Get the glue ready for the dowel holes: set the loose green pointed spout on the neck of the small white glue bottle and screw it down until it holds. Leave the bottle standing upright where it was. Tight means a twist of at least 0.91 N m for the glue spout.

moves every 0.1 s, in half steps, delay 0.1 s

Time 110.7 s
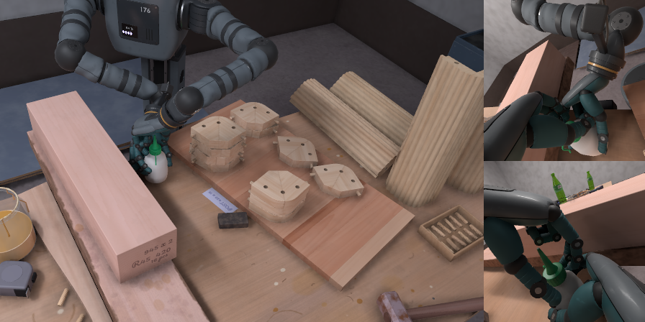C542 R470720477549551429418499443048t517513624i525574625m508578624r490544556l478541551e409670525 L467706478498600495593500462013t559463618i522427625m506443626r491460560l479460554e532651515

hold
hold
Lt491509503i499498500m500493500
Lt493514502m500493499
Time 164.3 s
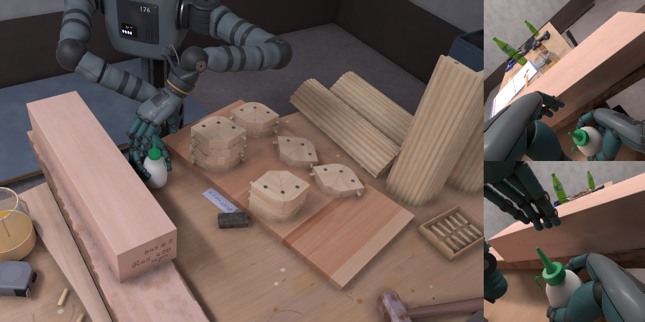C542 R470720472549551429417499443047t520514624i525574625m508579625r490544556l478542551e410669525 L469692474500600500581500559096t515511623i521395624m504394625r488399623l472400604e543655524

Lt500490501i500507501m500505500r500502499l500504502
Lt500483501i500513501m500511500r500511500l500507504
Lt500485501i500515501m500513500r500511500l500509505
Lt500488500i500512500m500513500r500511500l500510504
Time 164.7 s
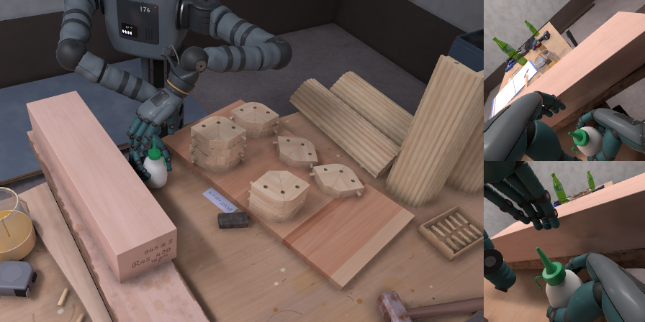C542 R470720472549551429417499443047t520514624i525574625m508579625r490544556l478542551e410669525 L469692474500600500581500559081t515499624i521405625m504402625r488403622l472403606e543655524

Lt500487500i500512500m500512500r500511500l500511503
Lt500488500i500512500m500512500r500511500l500512501
Lt500490500i500512500m500512500r500511500l500509500
Lt500497500i500505500m500510500r500510500
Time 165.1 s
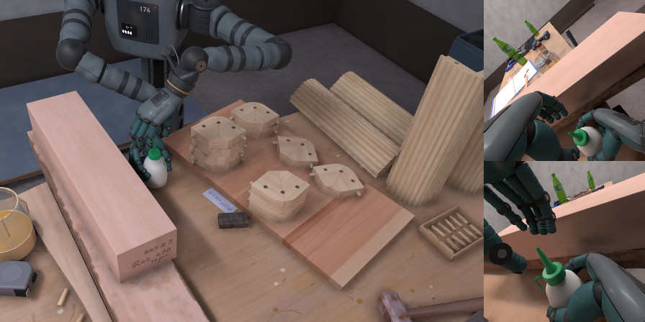C542 R470720472549551429417499443047t520514624i525574625m508579625r490544556l478542551e410669525 L469692474500600500581500559051t515485624i521420625m504417625r488416622l473419611e543655524

Lt500498500i500504500m500505500r500505500l500500499
Lt500501500m500499500r500504500l500502499
Lt500494499i500506499m500501500
Lt500498500i499500500l500502500
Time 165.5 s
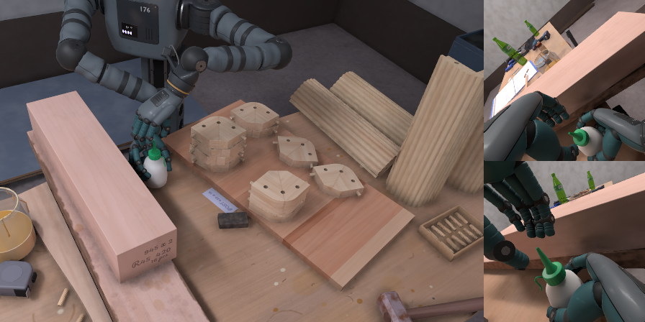C542 R470720472549551429417499443047t520514624i525574625m508579625r490544556l478542551e410669525 L469692474500600500581500559043t515483624i521426625m504423625r488424622l472422609e543655524

Lt500495500i500502500
Lt500501500i500498500
hold
Lt500502500i500498500
hold
Rt493532492m498484495
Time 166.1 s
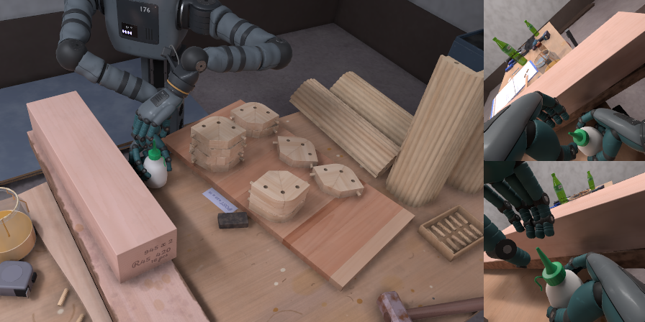C542 R470720472549551429417499443047t520514624i525574625m508579625r490544556l478542551e410669525 L469692474500600500581500559040t515480624i521426625m504425625r488425622l472423609e543655524

L499502503
L499506503
L498510501
L498514501
L499516503e502500499
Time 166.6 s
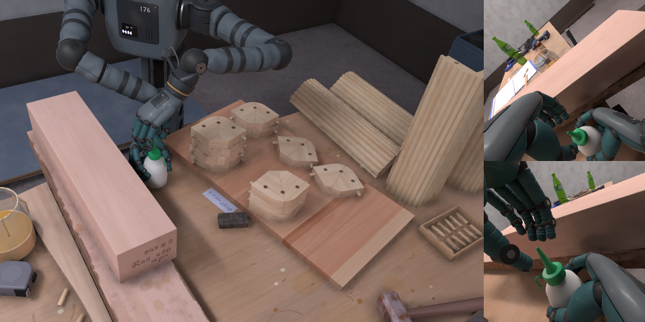C542 R470720472548551429418499443047t520514624i525574625m508579625r490544556l478542551e410669525 L469694474500600500581500559040t515480624i521426625m504425625r488425622l472423609e543655524

L499518503e503500501
L498518501
L499520503
L499518503
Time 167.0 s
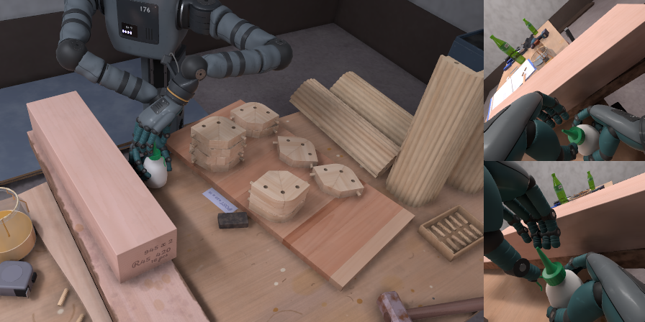C542 R470720472548550429418499443047t520514624i525574625m508579625r490544556l478542551e410669525 L469698474500600500581500559040t515480624i521426625m504425625r488425622l472423609e543656525

L499518503
L499520503
L498520504
L498516501
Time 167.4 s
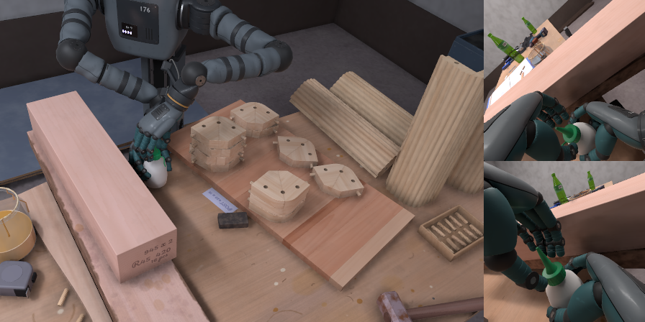C542 R470720472549551429418499443047t520514624i525574625m508579625r490544556l478542551e410669525 L469702475500600500581500559040t515480624i521426625m504425625r488425622l472423609e544657525

L498514501
L498512501
L498508504
L499504503
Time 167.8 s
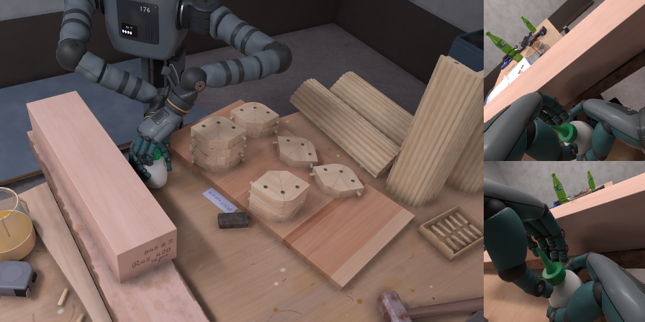C542 R470720472549551429418499443047t520514624i525574625m508579625r490544556l478542551e410669525 L469705474500600500581500559040t515480624i521426625m504425625r488425622l472423609e544658525

hold
hold
Lt500499500i500501500m500501500r500502500l500501500
Lt500495500i500505500m500505500r500506500l500505500
hold
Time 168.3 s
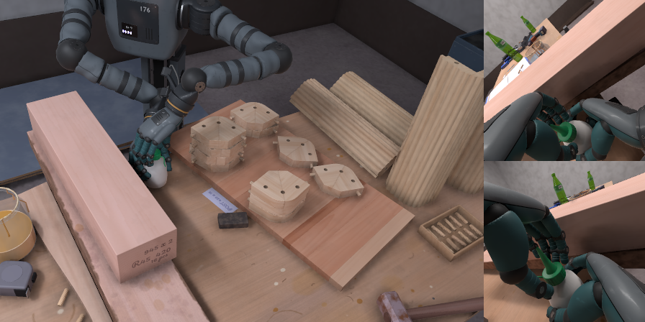C542 R470720472549551429418499443047t520514624i525574625m508579625r490544556l478542551e410669525 L469706475500600500581500559039t515480624i521426625m504426625r488426622l472424609e544659525

Lt500496500i500505500m500505500r500506500l500505500
Lt500496500i500505500m500505500r500506500l500505500
Lt500502500r500506500l500505500
Lt500502500i500505500m500505500r500506500l500505500
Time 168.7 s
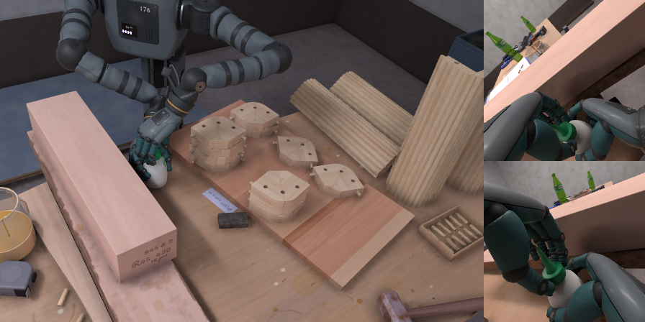C542 R470720472549551429418499443047t520514624i525574625m508579625r490544556l478542551e410669525 L469706475500600500581500559028t515476624i521433625m504433625r488435622l472431609e544659525

Li500499500m500505500r500506500l500505500
Li500499500m500505500r500506500l500505500
Lt501492499i500505499m500501499r500501500
Lt501480495i499511497m500504498
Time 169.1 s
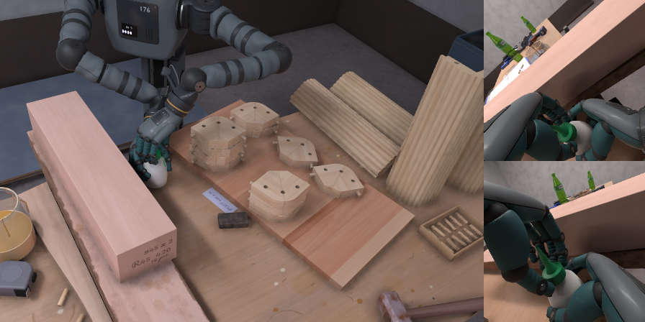C542 R470720472549551429418499443047t520514624i525574625m508579625r490544556l478542551e410669525 L469706474500600500581500559028t515478624i521433625m504436626r488442622l472437609e544659525

Lt501480495i499511497
Lt502479494i499512496m501506497
hold
Lt502478494i500514496m501508497r500501500l500502500
Rt494532492 Lm500508498
hold
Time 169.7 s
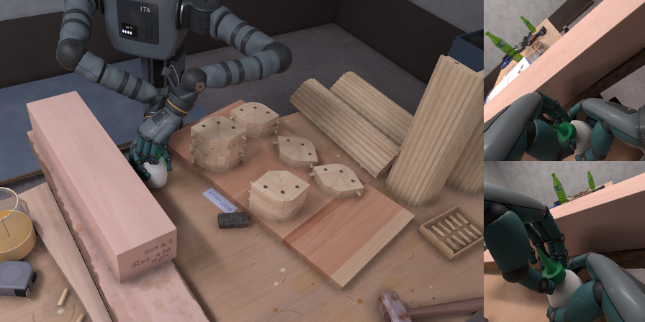C542 R470720472549551429418499443047t520514624i525574625m508579625r490544556l478542551e410669525 L469706475500600500581500559024t515474624i522435625m504436625r488441622l472439609e544659525

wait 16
Lt503478493
hold
hold
hold
hold
hold
L498500501500506500500
Rm498483494 L500500500500532500500
L499500498500560500500
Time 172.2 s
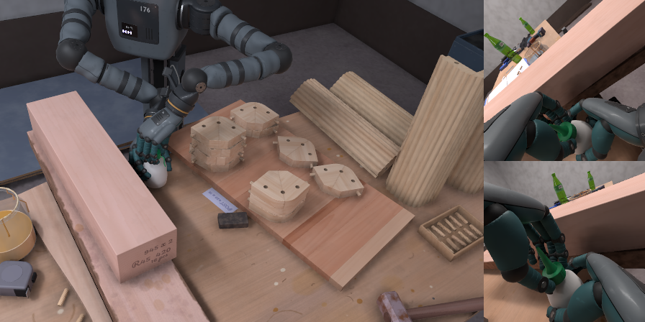C542 R470720472549551429418499443047t520514624i525574625m508579625r490544556l478542551e410669525 L469706474500600500584500554023t516474624i522435625m504436625r488441622l472440609e544659525

L501500497500578500500
L501500497500588500500t497477493i498516495m501505498
L497500499500568500500t493475492i499518494m501505498
L498498501498532501500t488473490i500521492
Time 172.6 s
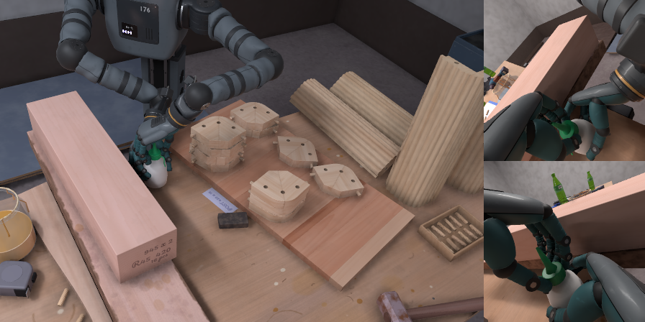C542 R470720472548551428417499444047t520514624i525574625m508579624r490544556l478542551e410669525 L469706474500600501600500501020t527472623i520434626m504440624r488441622l472440609e538661520

Lt485472489i500523492m501504498
L499498503499504498500t484472489i500523492
Lt483473489
Lt481473489
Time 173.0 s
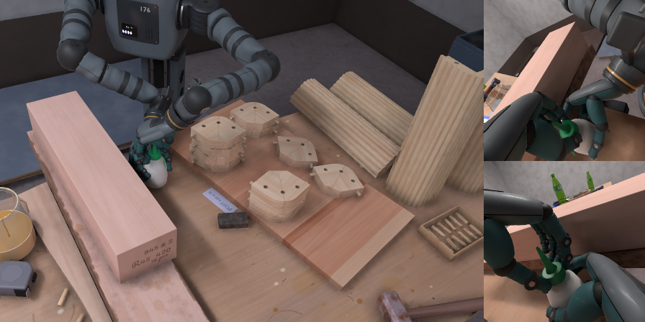C542 R470720472548551428417499444047t520514624i525574625m508579624r490544556l478542551e410669525 L469706474500600500600500493019t528471623i520433626m504440625r488441622l472440609e536662518

R500514504 L498500504500506500500
R499516503 L499500505500514500500t480473489
R498518501 L500500507500520500500
R498518497 L500500507500522500500t481473489i500522492m501508497e487496489
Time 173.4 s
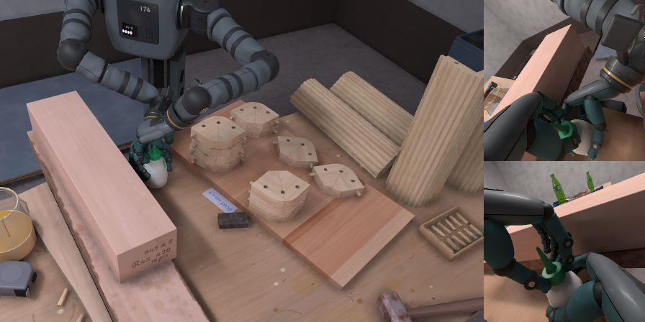C542 R470720472548551428417499444047t521514624i525574625m508579624r490544555l478542551e411669525 L469706474500600500599500488020t525471624i521434626m504438625r488441622l472440609e535662518

L500500507499516498500
R497518499t497533492m498486497
R498518501 L499500503502506499500i498518493m502511495
L499500503502504499500
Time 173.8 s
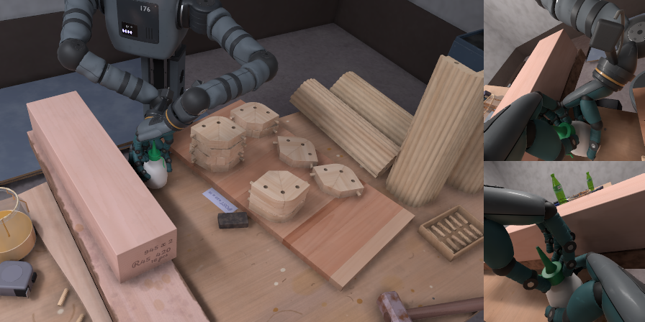C542 R470720471547551428417499445047t523514624i525574625m507578624r490544555l478542551e411669525 L469706475500600500598500480018t519470624i523439625m503434626r488441622l472440609e534661517

Lt488475489i498510496m502517493r500501499
Lt492477491m502515494
Lt495489496i499505498m501508497r500501500
Lt501500500i501500500m500500501r500500501
Lt500501500i500499500m500499500r500499500l500499500
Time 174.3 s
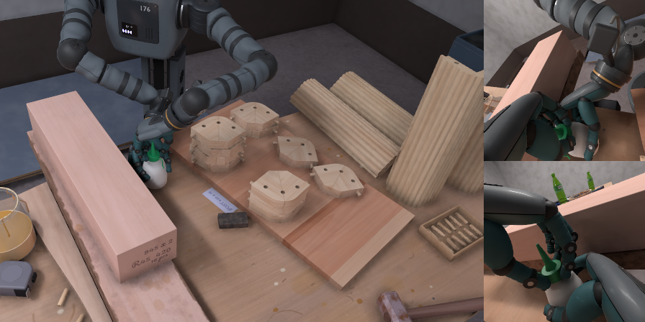C542 R470720471548551428417499444047t525514624i525574625m507578624r490544555l478542551e411669525 L469706475500600500598500479018t516470623i522441624m503433626r487441622l472440609e534661517

Lt499501500i500499500m500498500r500498500l500498500
Lt498502500i500499500m500498499r500497500l500497500
Lt498503500i500498500m500497500r500496500l500496500
Lt498508500i500490500m501495499r501491499l499488500
Lt498508500i499488500m501496499r500491499l500488500
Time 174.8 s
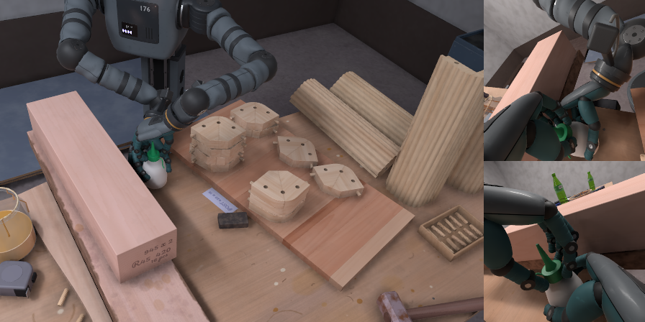C542 R470720471548551429417499444047t525514624i525574625m507578624r490544555l478542551e410669525 L469706475500600500598500479024t517473624i523438624m503430626r487438622l472437609e534661516

Lt499505501i498489501m501498499r500491500l501491500
Lt499501501i499496501m501500500
Li500500501
Li500502500m500501500
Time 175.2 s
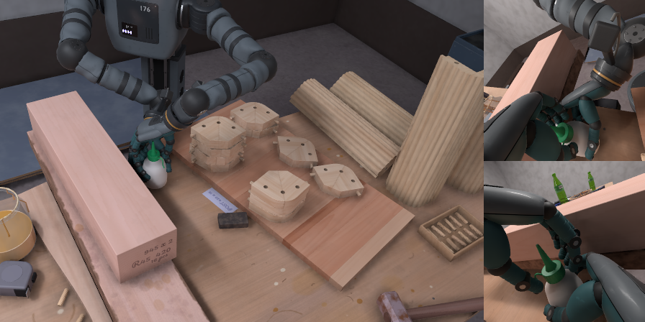C542 R470721471548551429418498443047t525514624i525574625m507578624r490544555l478542551e410669525 L469706475500600500598500479039t515480624i521426625m504426626r488427622l472425609e534661516

hold
R501516509 L498500501
R502516511 L497500499500476500500
R501516513 L496500500500438500500
L498498504500418500500
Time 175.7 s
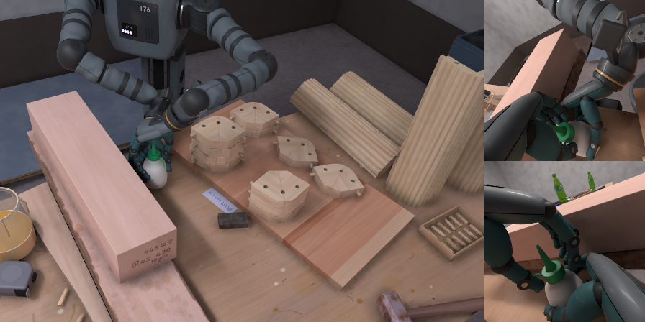C542 R470721471548551428418498443047t524514624i525574625m507578624r490544556l478542551e411669525 L469706474500600500599500486037t515479625i521427625m504427626r488427622l473425609e535661517

L498498504500418500500
Rt496532493i497485497m498485497 L495498503500422500500
L495498503500422500500
L497498502500422500500
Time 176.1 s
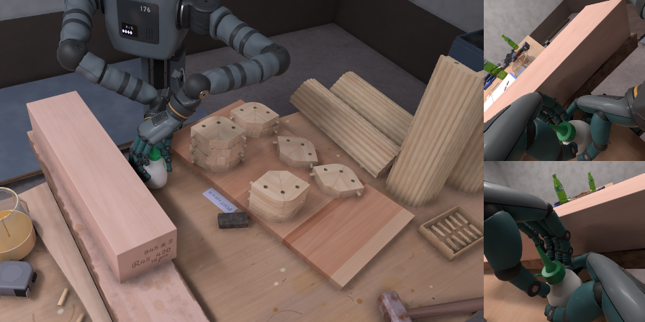C542 R470721472548551428418498443047t524514624i525574625m507579624r490544556l478542551e410669525 L469706475501600500589499545037t515479625i521427625m504427626r488427622l473425609e543659524

L498500501500430500500
L498500501500450500500
L498500501500474500500
L498498501500490500500
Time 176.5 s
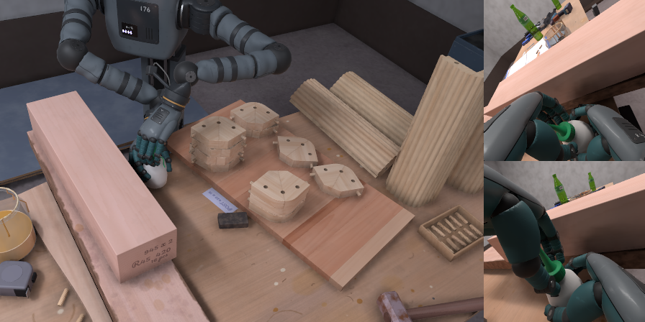C542 R470721472548551428418498443047t524515624i525574625m507579625r490544556l478542551e410669525 L469706475500600500557500582037t515479625i521427625m504427626r488427622l473425609e543659524

hold
Rt497532492
L498500501
Lt500495500i500503500m500504500r500504500l500503500
Lt500494500i500504500m500506500r500505500l500504500
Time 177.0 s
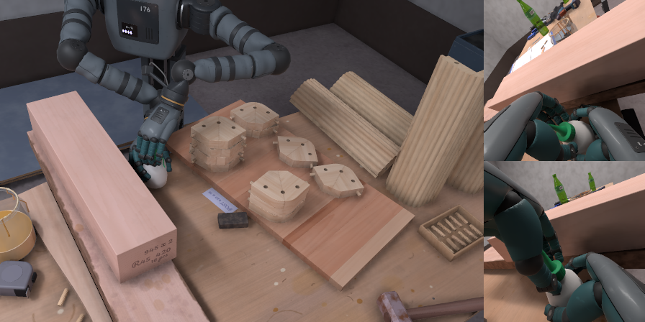C542 R470721472548551428418498443047t524515624i525574625m507579625r490544556l478542551e410669525 L468706474500600500553500585037t515479625i521427625m504427626r488427622l473425609e542659524

Li500504500r500506500l500504500
Lt500498500i500504500m500506500r500506500l500505500
Lt500500499i500504500m500506500r500506500l500505500
Li500505500m500501499r500506500l500505500
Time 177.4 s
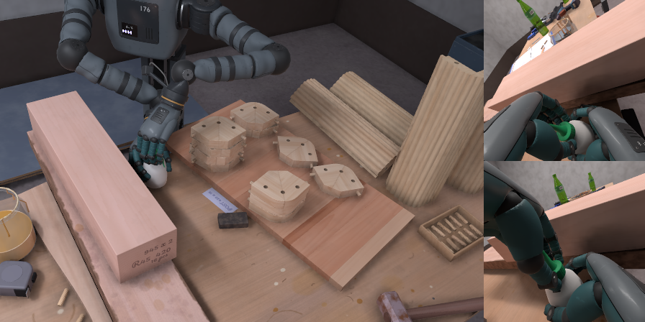C542 R470721472548551428418498443047t525515624i525574625m507579625r490544556l478542551e410669525 L468706474500600500554500584027t515475625i521433625m504433626r488434622l472431609e542659524

R501516509 Li500505500r500506500l500505500
Lt501490498i500503499m500504498r500503500l500505500
Lt502479495i500508497m500508498
Rt498531493m499484496 Lt502475493i499510496m501508498
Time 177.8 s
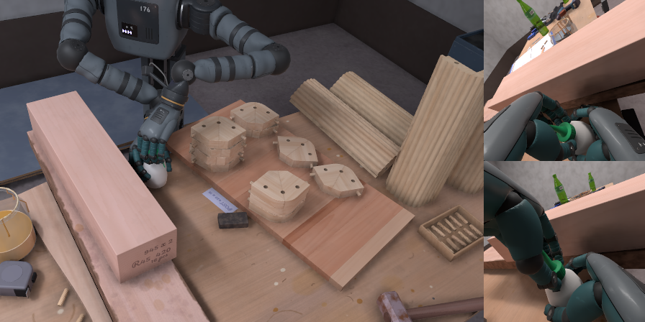C542 R470721472548551428418498443047t525515624i525574625m507579625r490544556l478542551e410669525 L468706474500600500554500584025t515475624i521435625m504434625r488440622l472437609e542659524

L499500503500502500500i499511497m501508498
L500500500500508500500t502478493m501509497
L499500498500512500500
L499500498500508500500i499512496
